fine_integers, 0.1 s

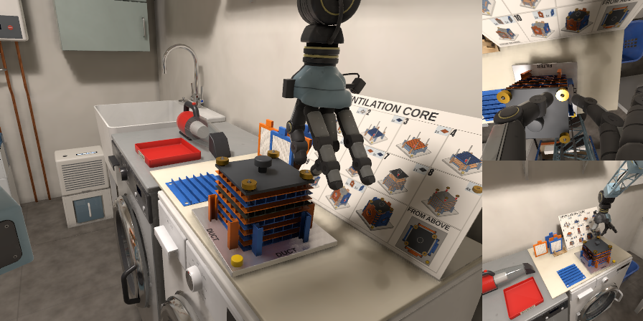R 610 -252 191, 0 0 -100, -49 -87 0, 33, tips 0 -29 176, 30 125 157, 0 27 178, -30 125 157. Base. Camera 92 -519 402, 71 60 -36, 65 -76 3
60984,-25198,19115,-30354,7963,-65,3327,0,-2932,17590,3034,12507,15669,0,2725,17791,-3034,12463,15699,0,0,0

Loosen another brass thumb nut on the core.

60994,-25199,17601,-30355,7965,-52,3373,0,-2906,17589,3034,12447,15635,0,2766,17769,-3034,12420,15638,1,0,0
